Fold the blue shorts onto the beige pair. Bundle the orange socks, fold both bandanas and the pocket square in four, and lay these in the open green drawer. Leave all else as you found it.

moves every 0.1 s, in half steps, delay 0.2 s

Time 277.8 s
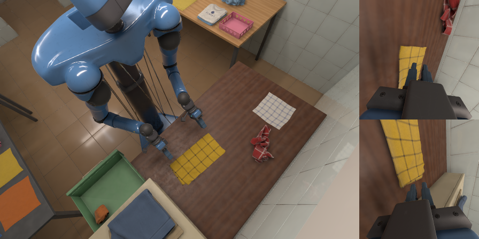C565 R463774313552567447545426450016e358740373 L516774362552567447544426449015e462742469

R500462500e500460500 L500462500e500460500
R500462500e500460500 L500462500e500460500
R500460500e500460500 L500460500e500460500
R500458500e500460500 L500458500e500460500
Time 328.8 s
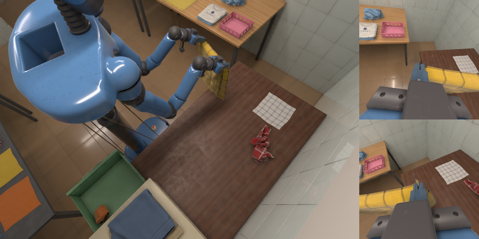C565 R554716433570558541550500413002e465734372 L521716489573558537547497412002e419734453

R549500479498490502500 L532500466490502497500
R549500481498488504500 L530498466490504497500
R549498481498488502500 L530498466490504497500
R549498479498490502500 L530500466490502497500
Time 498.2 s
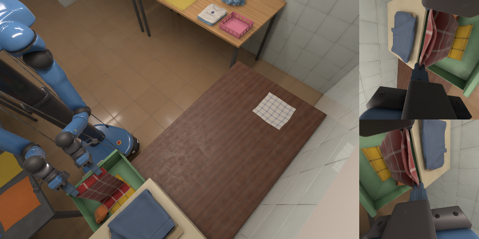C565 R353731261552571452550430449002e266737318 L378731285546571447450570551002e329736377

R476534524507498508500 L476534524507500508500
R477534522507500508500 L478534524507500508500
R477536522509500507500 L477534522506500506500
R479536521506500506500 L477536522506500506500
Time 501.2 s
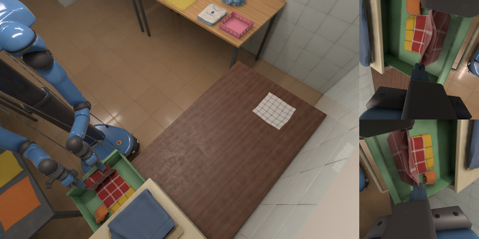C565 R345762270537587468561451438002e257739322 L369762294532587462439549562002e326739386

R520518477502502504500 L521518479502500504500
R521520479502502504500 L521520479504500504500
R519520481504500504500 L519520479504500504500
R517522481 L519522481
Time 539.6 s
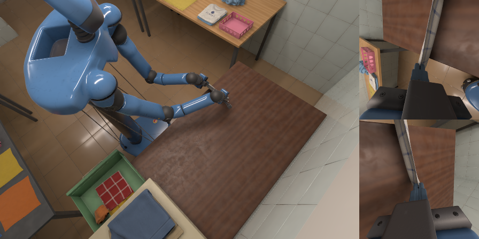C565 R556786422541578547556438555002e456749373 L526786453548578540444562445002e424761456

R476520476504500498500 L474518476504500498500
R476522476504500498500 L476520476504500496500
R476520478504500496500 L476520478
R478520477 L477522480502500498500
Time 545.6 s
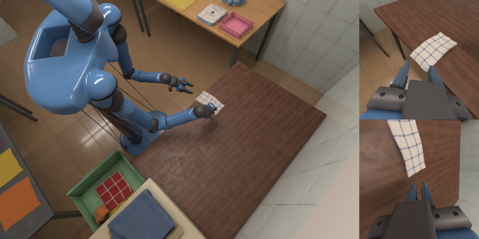C565 R535779394544579543561439550016e435761362 L500788444577564498495502400050e380764471

R499482492498504502500 L501508516466496494500
R499484492498504502500 L501508516468494494500
R499484492496504504500 L503508516468494494500
R499484492496506504500 L505510514466496494500
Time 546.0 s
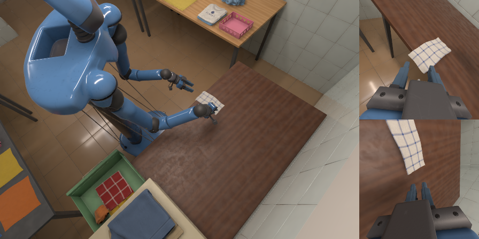C565 R535776392544580540564440549016e437760362 L500790448579559484498477403050e374763469

R500486494 L505510512466496496500
R500486494498504502500 L505508510466496496500
R497486492498506502500 L505506508466496496500
R497484492498506502500 L504510506466498500500
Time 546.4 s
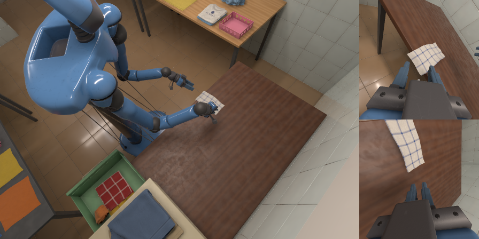C565 R535772390543582537567443548016e438760362 L501792451582551473501453412050e373763466

R497484492498506502500 L504512504468502506500
R499484492498506502500 L506514504468504508500
R499486492498506502500 L506514504467506510500
R497486492498508504500 L506514504467506510500
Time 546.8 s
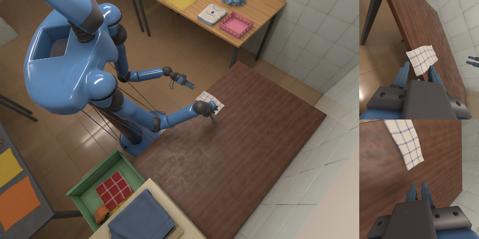C565 R535769388544583534570445545016e440759362 L502794452581544462502432427050e376764463

R497484492500508502500 L504516504467504510500
R497484492500506502500 L504516502467504510500
R497486492498506502500 L504516502467506508500
R498486494498508502500 L504518502467506508500
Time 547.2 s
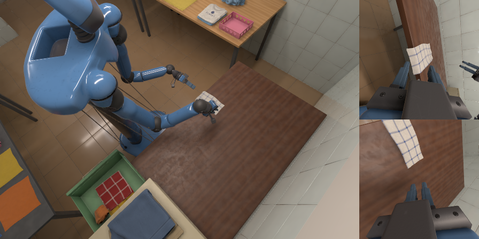C565 R534766386544584531573446542016e441758362 L503798453576538448506416446050e383765463

R498486494498508502500 L504518504469504510500
R498486494498506502500 L504518502469504510500
R495488492498506504500 L504516502469504510500
R496490494500506502500 L504514502474504508500
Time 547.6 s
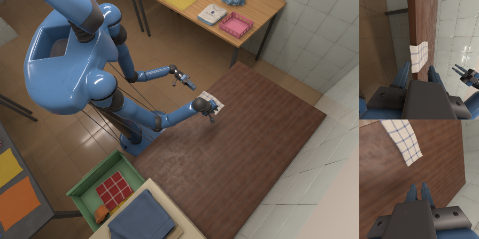C565 R534763385544585528576448538016e442758362 L504801454572529437510406468050e390766464

R498492496500504502500 L502510502482502505500
L500504500490502503500
hold
L500500500
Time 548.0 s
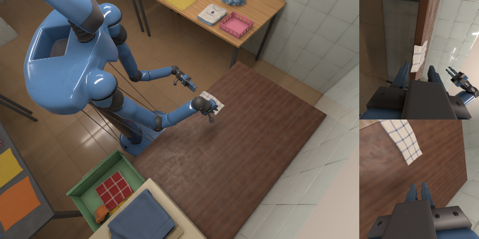C565 R533761384543586526579450536016e443757363 L505804454569521431515402485050e395766466

hold
hold
L504504496
L507508489502500502500
L511512485504500504500
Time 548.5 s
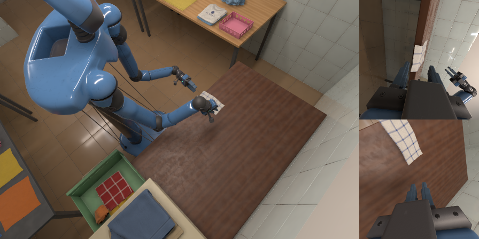C565 R533761384543586526579450536016e443757363 L505805453569521430515402486050e395766466

L515516481504500504500
L517518479504500504500
L517518481504498504500
L517516481504500504500
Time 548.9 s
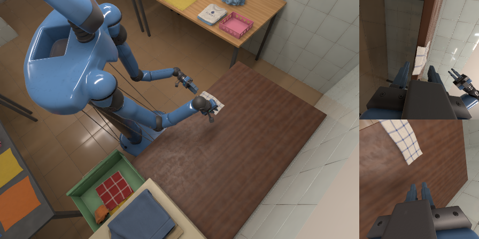C565 R533761384543586526579450536016e443757363 L508808449568525431517403483050e397766467

L515516479504500504500
L519510479504500502500
L521504479504500502500
L521502479502500504500
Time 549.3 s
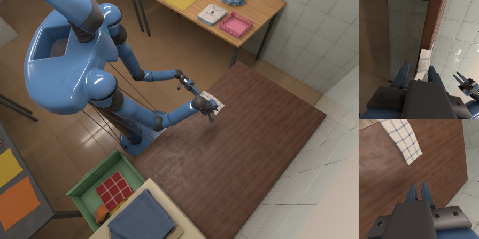C565 R533761384543586526579450536016e443757363 L512811445568528432520404480050e400766467

L521500479502500504500
L517500483
L511500489
L506500494
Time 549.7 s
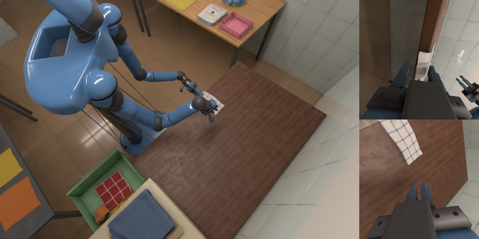C565 R533761384543586526579450536016e443757363 L517812440567531432522405478050e404766468

hold
hold
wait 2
L500494500
L498490502502500500500
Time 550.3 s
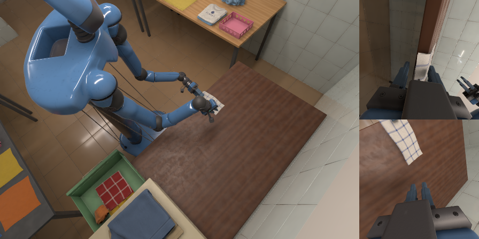C565 R533761384543586526579450536016e443757363 L518812440567531432522405478050e404766468

L498490502
L498490502
L496492502
L494494504
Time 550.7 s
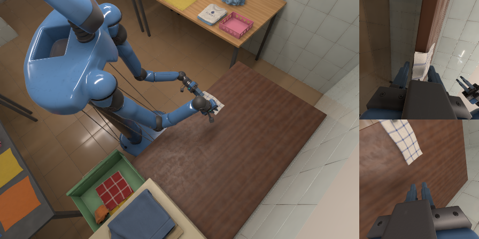C565 R533761384543586526579450536016e443757363 L517810440567531433522405477050e403766467

L492496507
L492496507
L492496507498500500500
L494494506496500498500
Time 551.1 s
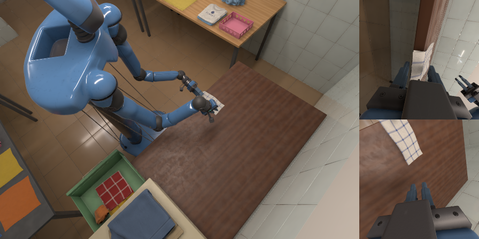C565 R533761384543586526579450536016e443757363 L516809441567531433522405477050e402766467

L496492504496500494500
L496490502493500492500
L496486502491500493500
L496484504491500493500
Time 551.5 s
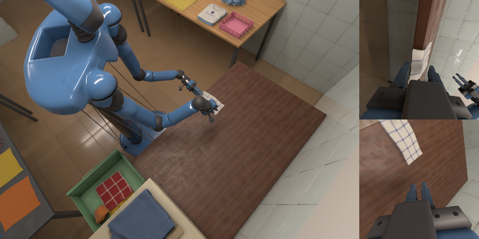C565 R533761384543586526579450536016e443757363 L515807442568527432518404481050e401766467

L496482504491500491500
L496482502491500491500
L498484502491500491500
L500486502491500493500
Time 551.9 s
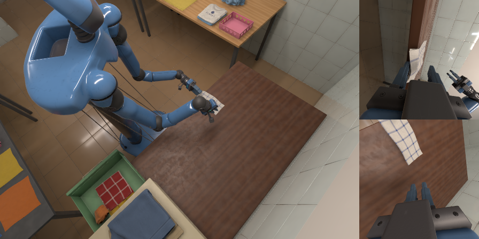C565 R533761384543586526579450536016e443757363 L514804443569518430512402487050e400766467

L500488500494500494500
L500492498
L500496498498500498500
hold
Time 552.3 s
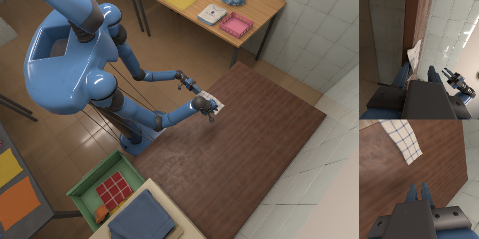C565 R533761384543586526579450536016e443757363 L514801443570512429508401492050e400766467

hold
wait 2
L500502500500500500488
L500506500500502500476
L500508500
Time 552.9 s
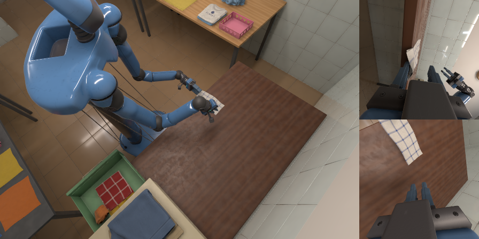C565 R533761384543586526579450536016e443757363 L514801443570511429508401492050e400766467

L500510500500500500466
L500510500
L500508500500500500476
L500508500
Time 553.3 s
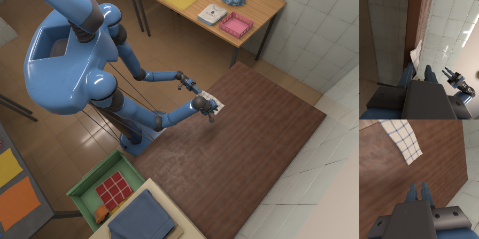C565 R533761384543586526579450536016e443757363 L514803443570511429508401492019e402766468

L498508500500500500495
L498506500500500500492
hold
hold
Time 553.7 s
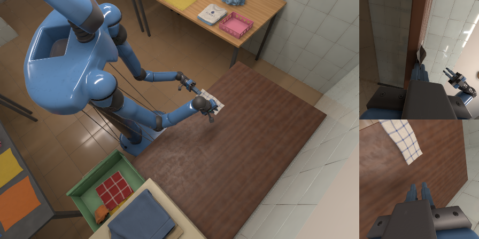C565 R533761384543586526579450536016e443757363 L514805443570511429507401492002e402766468

L500500500
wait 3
R500494498500502500500 L500490500502500502500
R498490494 L500482500504500504500
R491484489500504500500 L500472498506500506500
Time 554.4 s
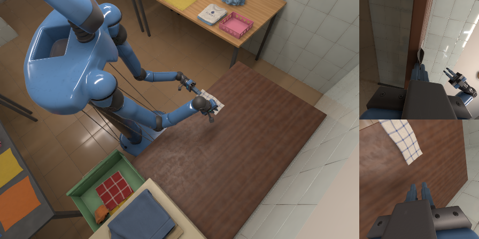C565 R533761384543586525579450536016e444757363 L514804443570511429508401492002e402766468

R485482485500504500500 L502466496509500507500
R481482485500504500500 L504462496509500509500
R479482483500506498500 L504462496509500509500
R477480482500508498500 L506464494509500509500
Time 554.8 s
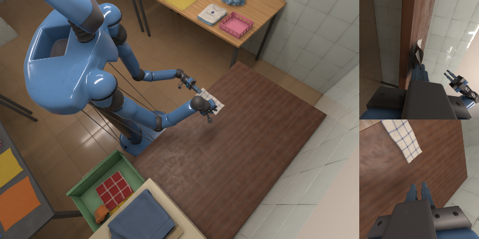C565 R530757381544586524580450533016e443758362 L515798442569520430514402486002e399766467

R475482480500508498500 L507466491511500509500
R470484478500508498500 L509468491511500507500
R468486478500508498500 L511470489509500507500
R469486480500506498500 L511470489507500508500
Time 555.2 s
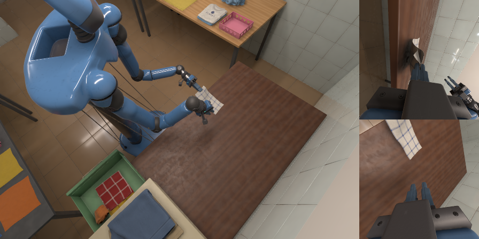C565 R525753377547585522581448528016e440759361 L516790441567529432520404479002e398766467

R471488480502506498500 L509472489507500508500
R475490484 L507478491506500506500
R481492487500502500500 L506484494504500504500
L504492496
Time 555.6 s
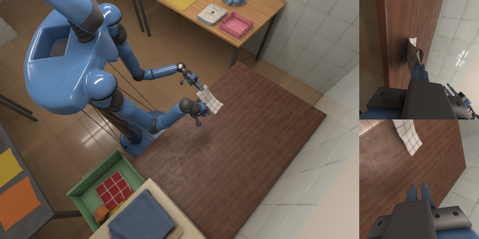C565 R518750372550584520581447524016e436761359 L518785439566536434525407474002e401766467

hold
hold
hold
L502490498502502502500
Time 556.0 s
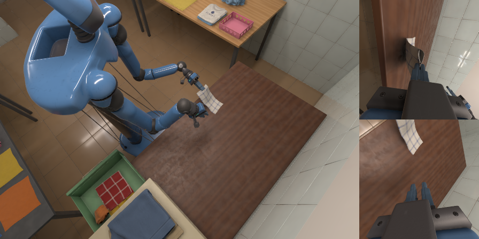C565 R517750372550585520581447524016e436761359 L519784438565537434526407473002e401766467

L506478496504502504500
L507466491507504508500
L509458489509508509500
L509452491509508509500
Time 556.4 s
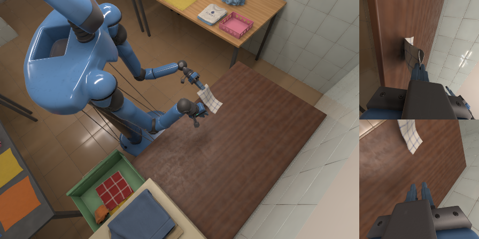C565 R517750372549585520581447524016e436761359 L520779437563541434528409470002e404766467

L508452493509508509500
L506452496511508509500
L504450498511508507500
L502450500509510507500
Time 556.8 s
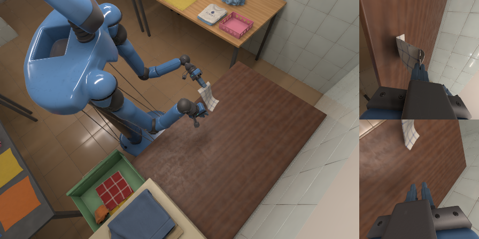C565 R517750372549585520581447524016e436761359 L522769435556550434532414462002e413764468

L500450500506512506500
L498450502506514506500
L496450506506514506500
L495450508506512504500
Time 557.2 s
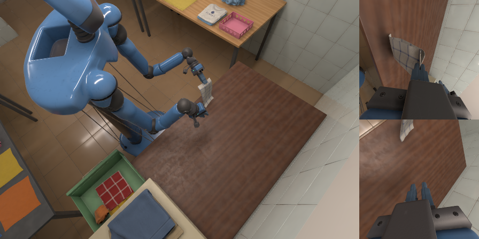C565 R517750372549585520581447524016e436761359 L522758436547556432532417454002e423762469

L493452509506512504500
L492460507506510504500
L494472506504508504500
L496486504
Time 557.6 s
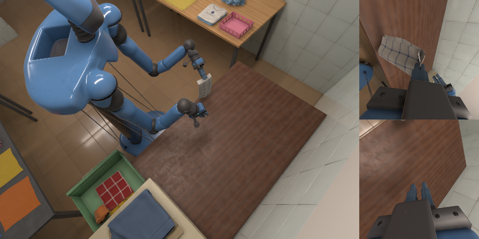C565 R517750372549585520581447524016e436761359 L520748437540561431531421447002e432758470

hold
L500498500
hold
hold
